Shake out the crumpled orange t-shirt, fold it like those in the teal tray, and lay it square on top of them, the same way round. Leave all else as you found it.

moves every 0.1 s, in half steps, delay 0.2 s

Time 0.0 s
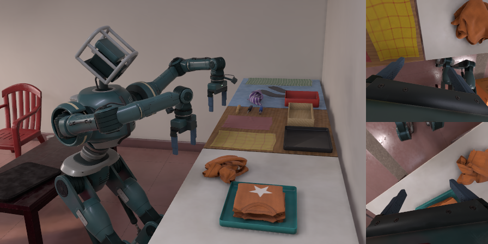C518 R496649620500600500559500581110e432603581 L537640730500600501442500418110e489597786

hold
B504499505
B515497518
B529494535
B542492550
B551491561
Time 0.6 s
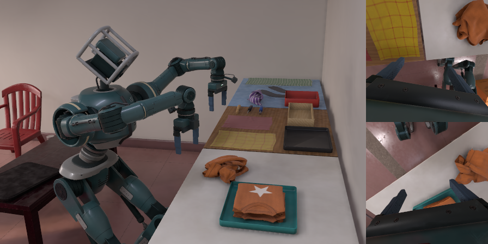C518 R506649621500600500553500585110e442603579 L539640733500600501448500415110e488597786

B555491566
B555491566
B550491561
B543492552
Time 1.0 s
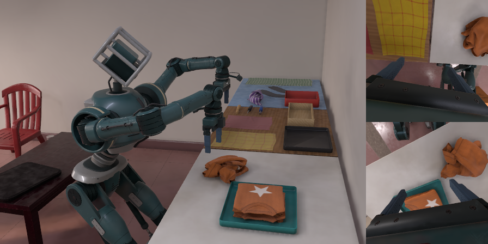C518 R535649626500600500535500594110e479603572 L546640743499600500465500406110e485597785

B531494537
B517497520
hold
hold
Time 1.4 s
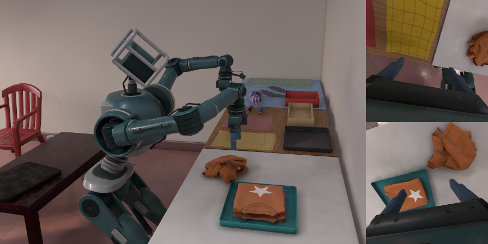C518 R549649630500600500526500597110e503603572 L548641747499600500475500403110e484597784

hold
hold
hold
hold
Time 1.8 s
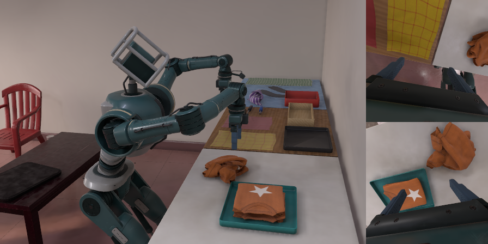C518 R548649631500600500526500597110e502603572 L548640748499600500474500403110e484597784

R498502501500502500497 L502504492500508500496
R497506502500506500494 L503510482500516500493
R495508503500508500500 L501512476500520500500
R493508504500510500500 L503512475500522500496
R493508507500510500500 L504516472500524500500
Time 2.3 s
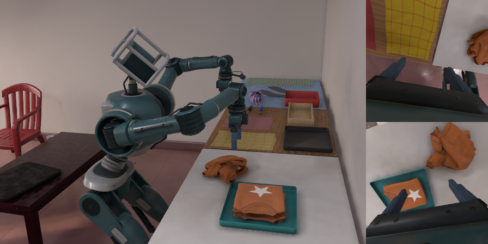C518 R547650631500600500529500596104e502604572 L548642745499600501467500406103e485596783

R493510507500510500495 L504518469500526500497
R491510505500510500500 L503518467500528500500
R491510505500512500497 L503518463499530498496
R491512505500514500500 L504520460499532498500
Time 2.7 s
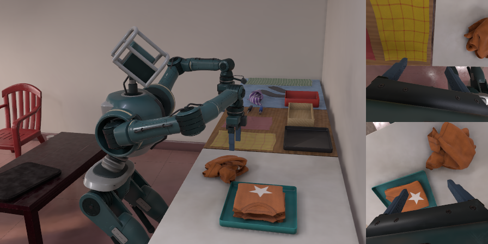C518 R546652632500600500536500593099e502604571 L549645739499600501450500413096e488594781

R491512508500514500497 L505520459498536501497
R491512508500514500500 L505522459498536501500
R490514506500514500497 L506522456500536500496
R490514506500514500500 L506522456499536498500
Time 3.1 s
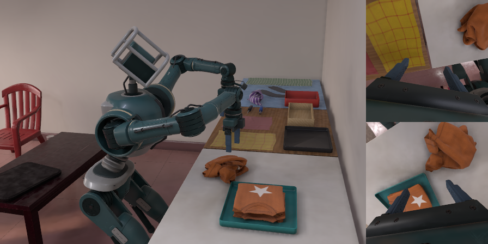C518 R544654634500600500545500589093e502605571 L550649731499600501430500428089e493591777

R490514506500514500497 L506522456499538498496
R489514509500514500500 L506524456500538500500
R489514509500516500497 L505524455500538500497
R490514506500516500500 L505524455497538499500
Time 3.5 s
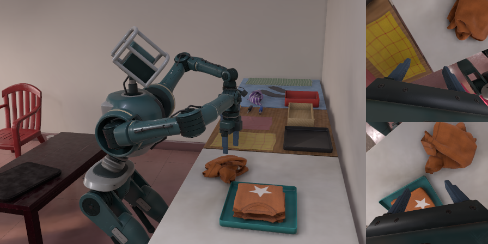C518 R541658635500600499555500583087e503605571 L551655720500600501411500453081e500588772

R490512506500514500497 L504522457497538499496
R491512508500514500500 L504522457500536500500
R493512507500514500500 L504520457500534500497
R491512505500512500500 L505520462500532500500
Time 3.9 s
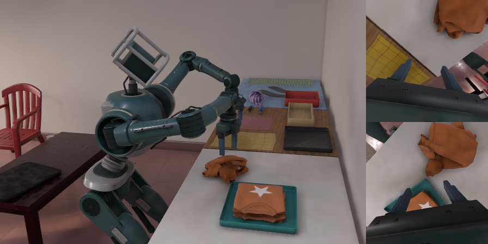C518 R539660637500600499565500576081e503606571 L552660711500600501402500480074e506586766

R490512506502512499495 L504518465497532499496
R491510505502512499500 L504518465497530499500
R493510504500512500497 L503516467500528500497
R494508506500510500500 L504516472500524500500
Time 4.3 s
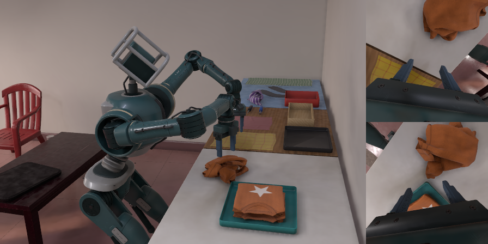C518 R537663638501600500571500571076e503607571 L553663704500600500400500501067e512585760

R494508506500508500497 L503514475500522500496
R493508504501508502500 L503512475499520498500
R495506503501506502500 L502510477499518498500
R497504502500504500500 L500508488500510500500
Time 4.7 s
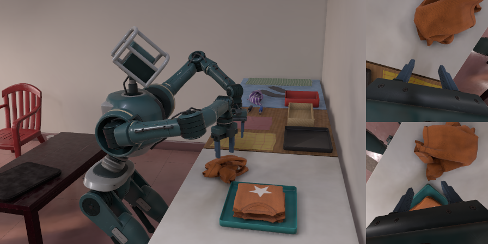C518 R536665639500600500576500565070e503607572 L554667697500600500402500521060e516585755

L501502497
hold
hold
R504518500500500500493 L499518491498500501495
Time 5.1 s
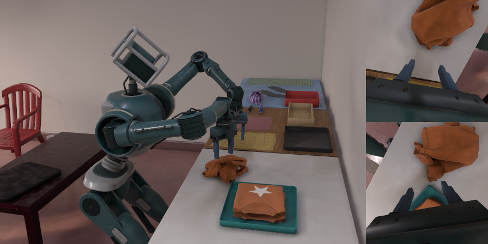C518 R536665640500600500577500563070e503608572 L554668695500600500403500525060e517585754

R510538501500500500487 L497538483498500501491
R513548502 L496548479500500500500
R512546504500500500493 L496546479500500500495
R509548504 L497546480
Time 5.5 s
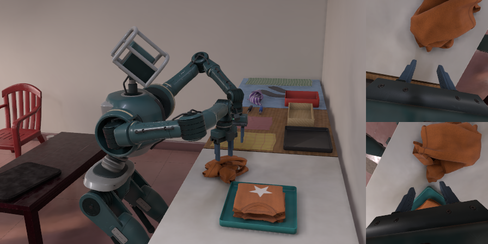C518 R537672640500600500577500563057e504611572 L554674693500600500403500525051e521587751

R509546504 L498546482
R507542500 L500540488
R503540501 L500534496
R500538500 L500530500
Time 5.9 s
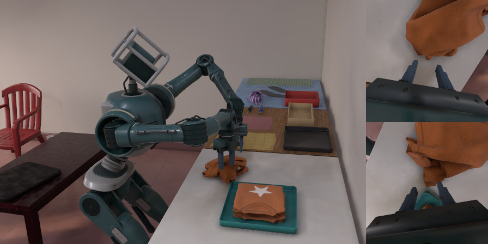C518 R539680640500600500577500563050e506616574 L553683689499600500403499525046e525590746

R500538500 L498530501
R500540500e502510503 L499530498
R500536500e501508502 L500528500
R500522500e502510503 L500518500
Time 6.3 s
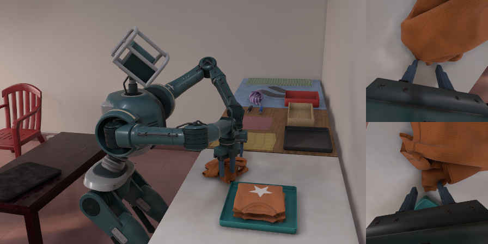C518 R539689640500600500577500563050e506620574 L553689689499600500403500525046e528592744

hold
hold
hold
L500500500
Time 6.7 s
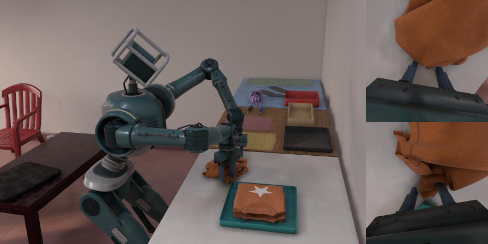C518 R539693640500600500577500563050e507621575 L553693689500600500403500525046e529593744

R500502500 L500502500
R500504500 L500504500
L500506500
R500504500 L500506500
L500506500
R499504498 L500506500
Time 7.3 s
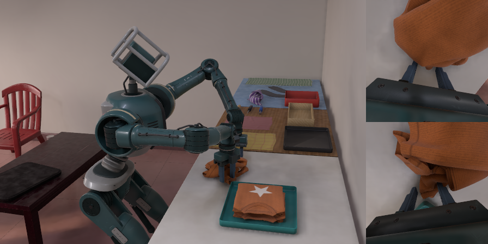C518 R539693641500600500577500563050e507621575 L553694689500600500403500526046e529594743

L500506500
R500504500 L500504500
R500504500 L500504500
L500504500
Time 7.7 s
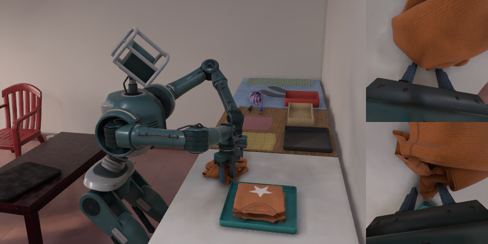C518 R539693640500600500577500563051e507622574 L553695689500600500403500526046e529594743

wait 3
R500502500 L500504500
R500504500
R500506500
L500506500
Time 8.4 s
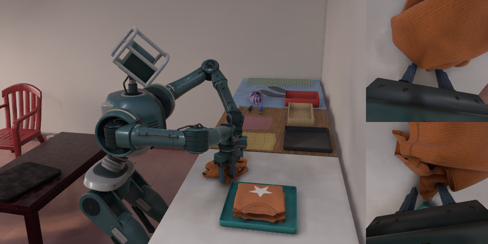C518 R539694640500600500577500563050e507622574 L553695689500600500403500525046e529594743

hold
R502506499
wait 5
R499506498
R499506498498500501493 L500506500501500502494
hold
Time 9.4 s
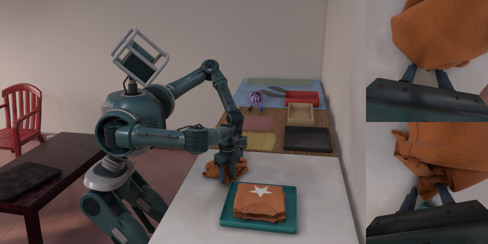C518 R539694640500600501577499563050e507622574 L553695689500600500403500525046e529594743

hold
hold
R499506498498500501492 L498506501501500502495
hold
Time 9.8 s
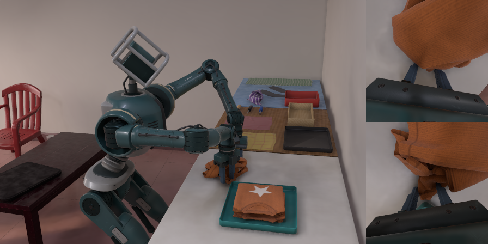C518 R539694641501600501577499563044e507622574 L553695689500600500403500525040e529594743

L498506501501500502497
hold
hold
hold
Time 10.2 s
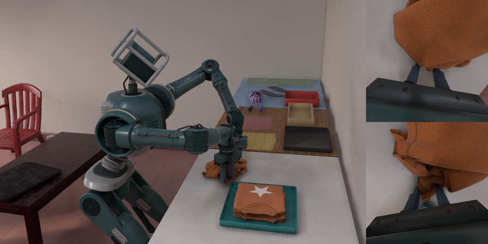C518 R539694641501600500577499563036e507622574 L554695689501600500403501525033e529594743

R499508498498500501494 L497506502501502502495
hold
R499506498
hold
R499506498499500503493 L498506501501500502494
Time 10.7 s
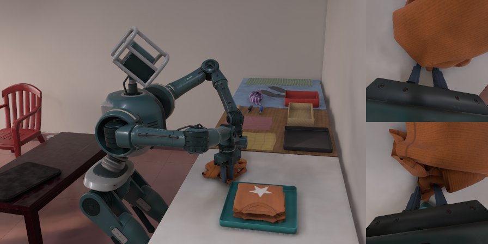C518 R539694641501600500577499563030e507622574 L553695689501600500403501526028e529594743

hold
hold
hold
R497506499498500501493 L498508501501500502494
R497508499
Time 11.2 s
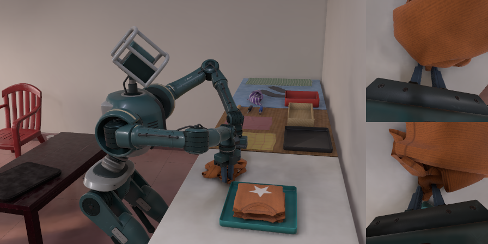C518 R539694640501600501577499563024e507622574 L553695689501600500403501525022e529594743

hold
R499506498 L498506501
R499506498498500501493 L498506501501500502494
hold
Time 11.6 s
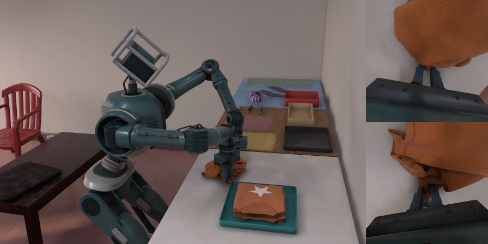C518 R539694640501600500577499563018e507622574 L553695689501600500403501525016e530594743

hold
hold
R498506501499498503495 L497506502501500502497
hold
hold
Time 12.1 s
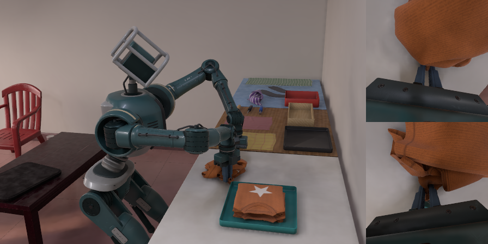C518 R539694640501600500578499563008e507622575 L554695688501600500403501525006e530594742

L499508503
L499506503501500502495
R500506500500500500500
hold
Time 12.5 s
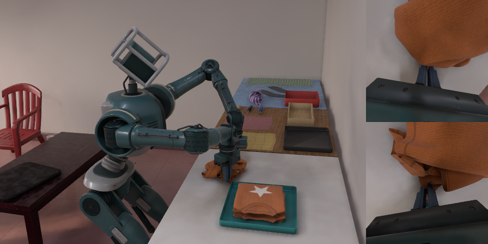C518 R539694640500600500577500564007e507622575 L553695689500600500403500525003e529594743

hold
L498508501
hold
hold
R498508501 L499506503
hold
R498506501
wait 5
L498508501
hold
hold
L499506503
hold
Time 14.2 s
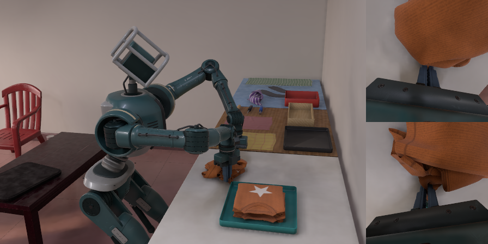C518 R539694640501600500577499564006e507622575 L553695689500600500403500525003e530594742

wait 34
R498496501 L498498504
R498488501 L498488504500502500500
R500482500 L499480503
R500478500 L498476501
R500478500 L500476500
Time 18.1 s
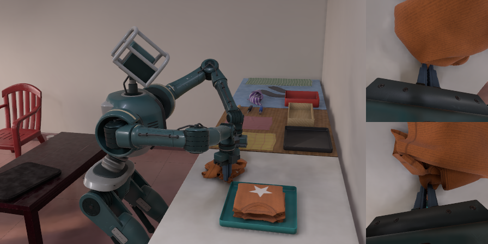C518 R539691640500600500577500564005e507621574 L553692689500600500403500526003e528593744

R498480501 L501478502
R498478501 L499478503
R500476500500502500500 L499476503
R497468499500510500500 L498468508
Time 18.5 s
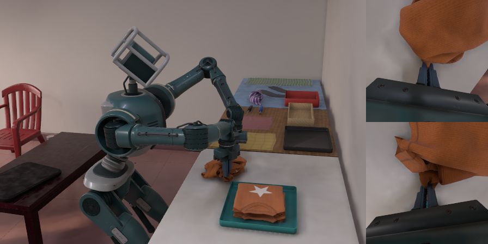C518 R539687641500600500577500564005e506619574 L553687689500600500403500526003e526591746

R494460499500516500500 L499458514
R494454499500520500500 L499454517
R494454499500522500500 L498454520
R494454499500522500500 L498454520501500502500
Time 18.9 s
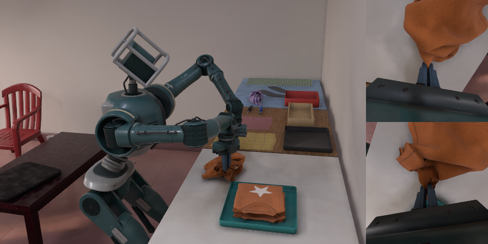C518 R538679640500600500583500555005e505614573 L553679692500600500403500526003e522588750

R493454497500520500500 L497454518
R493456497499520503500 L499454517
R494454499499520503500 L500454519
R493454500500522500500 L498454520
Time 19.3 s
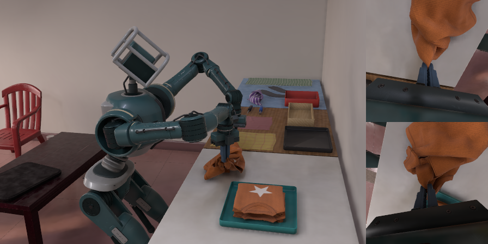C518 R537668640499600500592500540005e504609572 L552668696500600500403500526003e517586755

R493454500500522500500 L498456520
R494454499500520500500 L499454517
R494454499500520500500 L499454517
R493454497500520500500 L497454518
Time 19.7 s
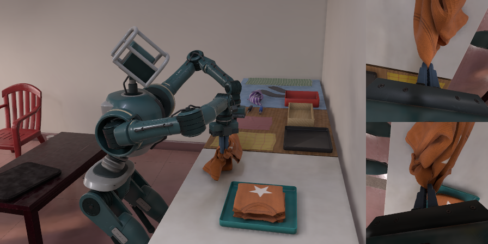C518 R535659640500600500596500527005e503604572 L552659700500600500403500526003e512584760

R493454497500522500500 L498454520
R494454499500522500500 L500454519
R494454499500520500500 L499454517
R494456499500520500500e488470503 L497456518
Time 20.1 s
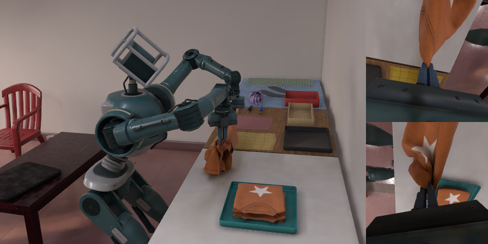C518 R534648639500600500600500509005e501598572 L552648704500600500403500526003e507583763

R493454497500522500500 L498456520
R493454497498522501500 L498454520
R493454497499520503500 L499454517
R494454499500520500500 L500454519
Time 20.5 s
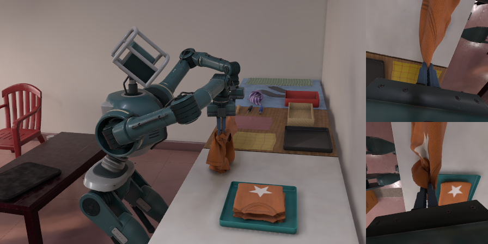C518 R533638639500600500600500493005e498592573 L551638708499600500403500525003e504582765

R493454497500522500500 L498454520
R493454497500522500500 L498454520
R494458499500520500495 L499458517
R494474499 L499474510
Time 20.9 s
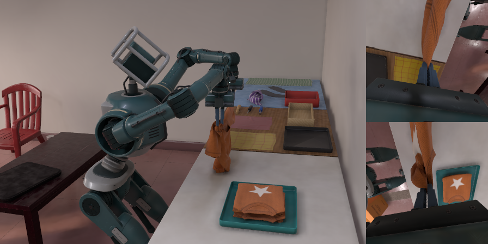C518 R532629638500600501598500480005e496587573 L551630712499600500403500525003e500581767

R499492498498504501500 L500490504
hold
hold
R499502498
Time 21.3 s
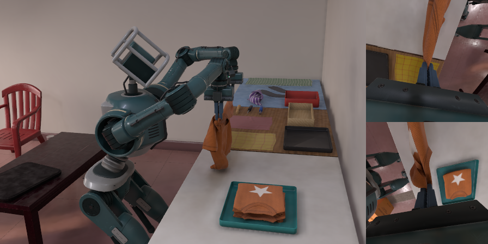C518 R531626638500600501597501474004e495586574 L551626713499600500403499525003e500580767

hold
hold
hold
hold
